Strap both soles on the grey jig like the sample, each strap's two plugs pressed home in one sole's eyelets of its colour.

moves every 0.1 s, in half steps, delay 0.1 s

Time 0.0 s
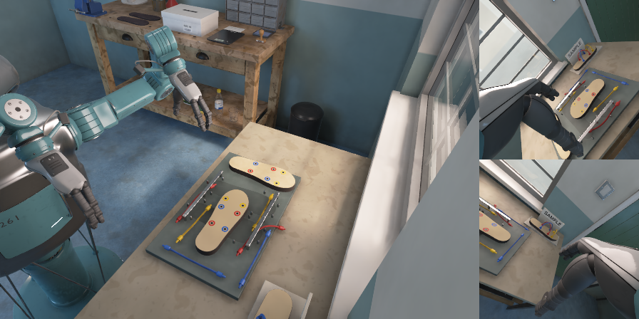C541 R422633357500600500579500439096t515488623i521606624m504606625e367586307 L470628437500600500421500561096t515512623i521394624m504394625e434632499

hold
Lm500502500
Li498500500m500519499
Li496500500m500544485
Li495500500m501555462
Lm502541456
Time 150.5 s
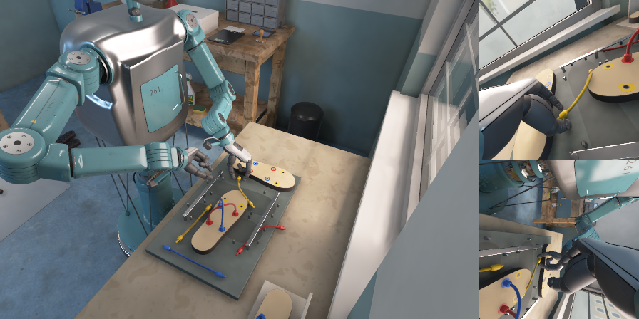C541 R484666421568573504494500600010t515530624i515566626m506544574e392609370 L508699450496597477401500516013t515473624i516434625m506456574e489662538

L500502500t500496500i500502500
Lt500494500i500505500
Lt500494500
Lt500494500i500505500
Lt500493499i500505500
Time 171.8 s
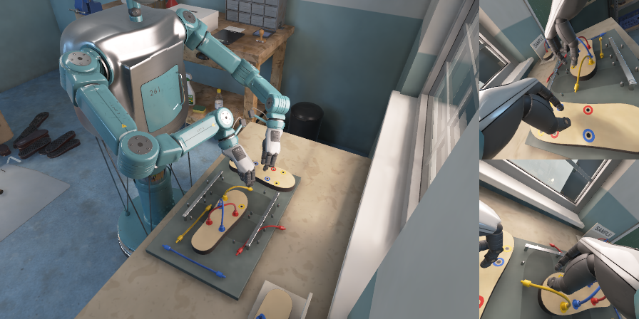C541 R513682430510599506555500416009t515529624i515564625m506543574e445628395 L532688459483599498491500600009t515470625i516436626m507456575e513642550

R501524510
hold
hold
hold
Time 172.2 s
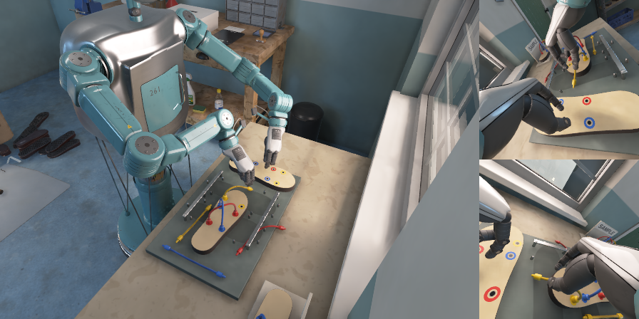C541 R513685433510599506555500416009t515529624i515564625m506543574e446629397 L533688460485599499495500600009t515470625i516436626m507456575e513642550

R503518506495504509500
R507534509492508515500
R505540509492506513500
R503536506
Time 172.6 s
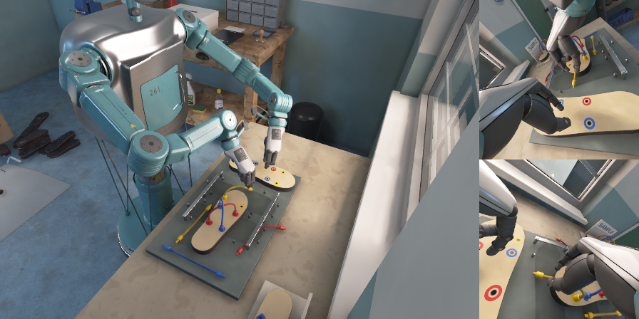C541 R514689433505600503553500415009t515529624i515564625m506543574e449631401 L533688460485599499494500600009t515470625i516436626m507456575e513642550

R500526500
R500516500
R500508500
hold
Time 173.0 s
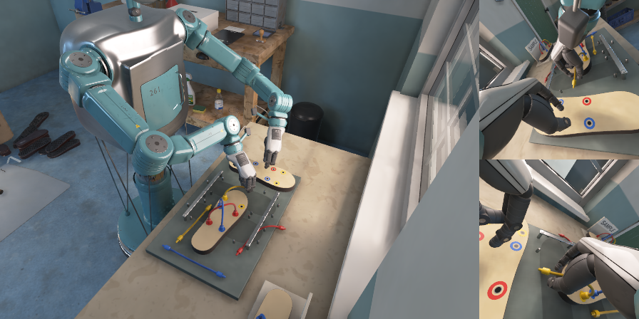C541 R514695434502600501552500414009t515529624i515564625m506543574e449633404 L533688460485599499494500600009t515470625i516436626m507456575e513642550

hold
R500502500t500503500i500498500
Rt500506500i500496500
R500502500
Rt500505500i500496500
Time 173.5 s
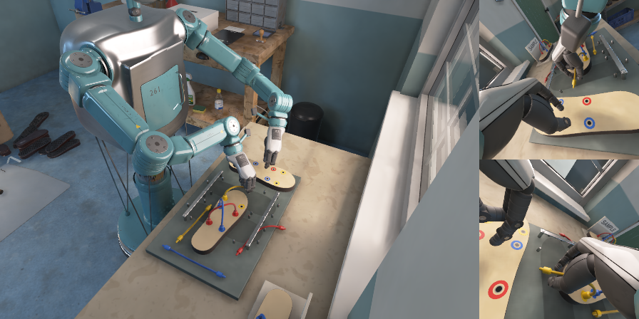C541 R514695434503600501552500414004t515533625i515562625m506543574e449634404 L533688460485599499494500600009t515470625i516436626m507456575e513642550

Rt500505500i500496500
Rt500505500i501496500
Rt500505500i501496500
Rt500505500i501496500
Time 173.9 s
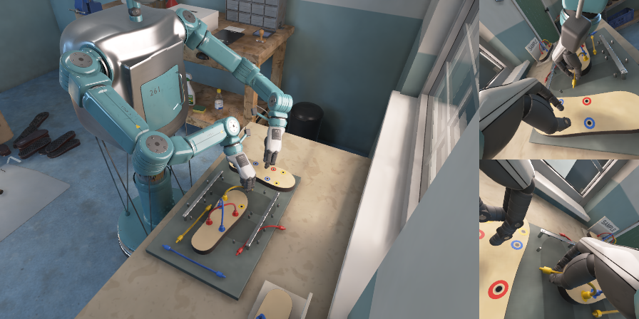C541 R514695434503600501552500414000t515538625i516558625m506543574e449634404 L533688460485599499494500600009t515470625i516436626m507456575e513642550

Rt500506500i500495500
Rt500507499i501494499
Rt500508499i501492499
Rt500506498i501494498
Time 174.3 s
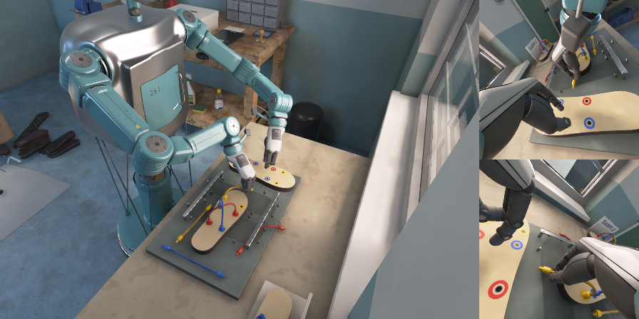C541 R514695434503600501552500414000t515540626i516557627m506543574e449634404 L533688460485599499494500600009t515470625i516436626m507456575e513642550

Rt500511496i501489496m500500498
Rt501517495i503483495m500500497
Rt501517495m500500497
Rm500500497
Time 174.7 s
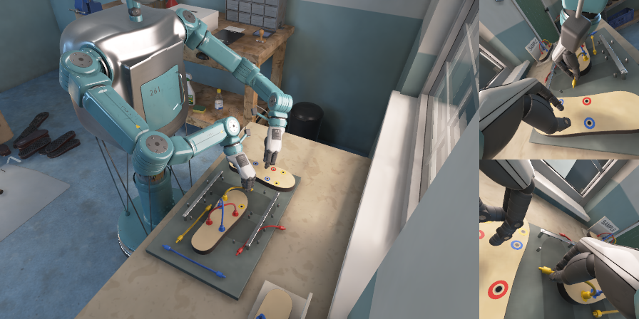C541 R514695434503600501552500414000t516540626i517555627m506543572e449634404 L533688460485599499494500600009t515470625i516436626m507456575e513642550

Rt500519494i501485494m500500497
Rm500500497
Rm500500497
Rm500500497
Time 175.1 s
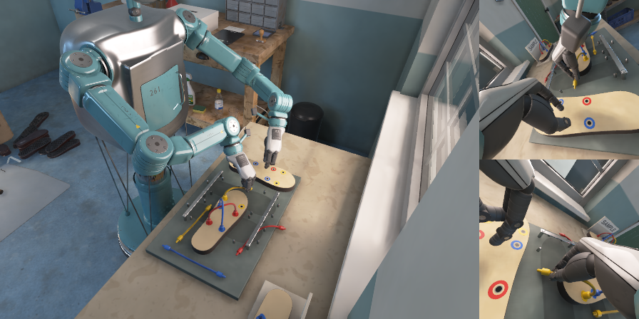C541 R514695434503600501552500414000t515541626i516556627m506544568e449634404 L533688460485599499494500600009t515470625i516436626m507456575e513642550

Rt501516495m500500497
Rm500500497
Rm500501498
R502494498496498502500m500501498
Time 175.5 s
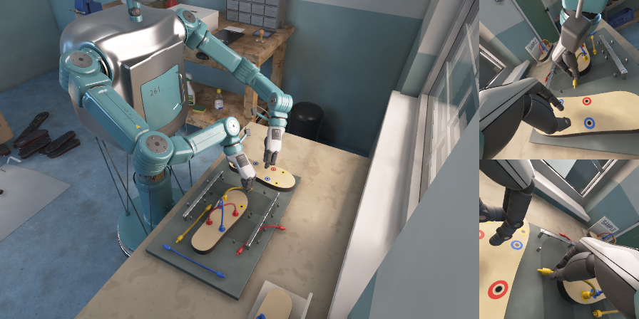C541 R514695434503600501552500414000t515542626i516556627m506544564e449634404 L533688460485599499494500600009t515470625i516436626m507456575e513642550

R503482494493496507500
R504472485488492514500e518470500
R505464477482486518500
R507464473478482521500
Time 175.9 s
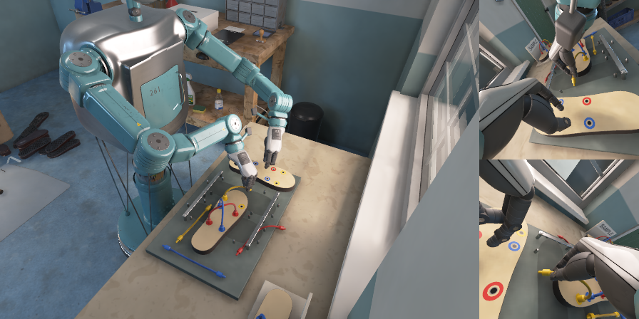C541 R515691432496600495556498417000t515542626i516556627m506545563e452628404 L533688460485599499494500600009t515470625i516436626m507456575e513642550

R505468473477482521500
R503474473474482519500
R503478475474480517500
R499486480474480517500
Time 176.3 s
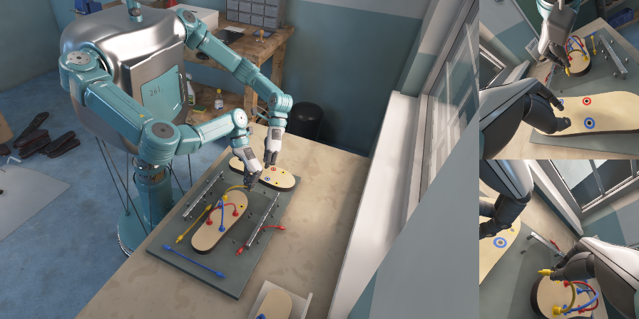C541 R515685426485597479565493425000t515542626i516556627m506545563e455624404 L533688460485599499494500600009t515470625i516436626m507456575e513642550

R498492482474480517500
R498496484472482516500
R496498486472482516500
R495500491472480514500e514488514
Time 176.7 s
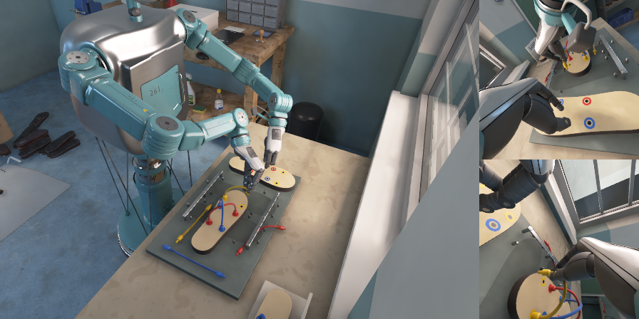C541 R514683421478588458576488437000t515542626i516556627m506545563e458621406 L533688460485599499494500600009t515470625i516436626m507456575e513642550

R495500493472480514500
R493500495471480512500
R491502493471482512500
R489502493473480510500
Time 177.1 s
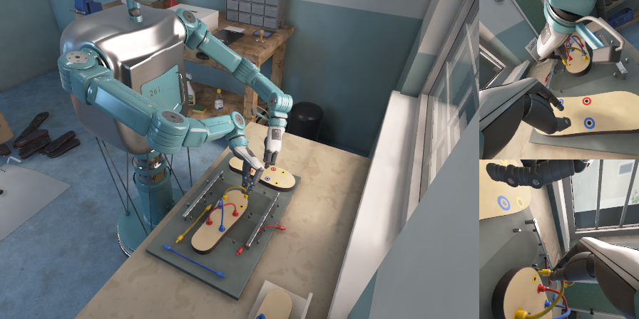C541 R513682419478575438586484451000t515542626i516556627m506545563e460619409 L533688460485599499494500600009t515470625i516436626m507456575e513642550

R489504493473478508500
R487508490478474505500
R484512484486472504500
R486512484494476501500
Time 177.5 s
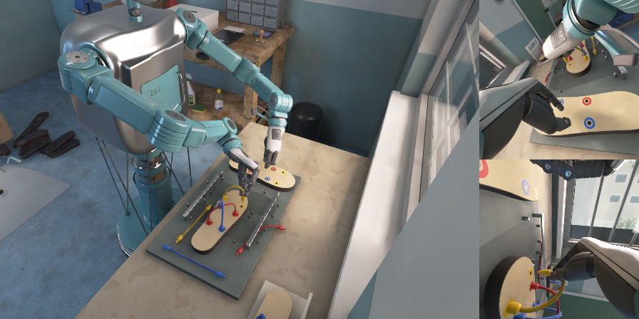C541 R511683416488560421594481472000t515542626i516556627m506545563e459619408 L533688460485599499494500600009t515470625i516436626m507456575e513642550

R493514493500484500500
R498510498
R498506500500498500500
R500502500
